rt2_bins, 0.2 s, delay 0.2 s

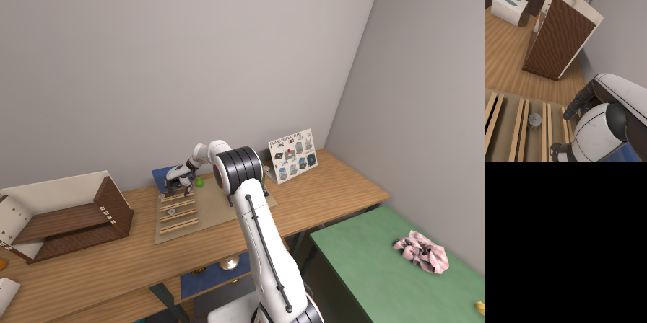R 721 234 132, 0 11 -99, 42 90 10, 30, tips 21 31 177, 21 102 179, 9 62 105, -14 57 94, -30 55 85. Base. Camera 25 126 791, 76 -28 -59, -35 -94 0

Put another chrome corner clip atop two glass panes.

0 124 145 113 123 127 146 199 128 128 128 128 128 128 128 128 128 128 128 128 128 128 128 128 128 128
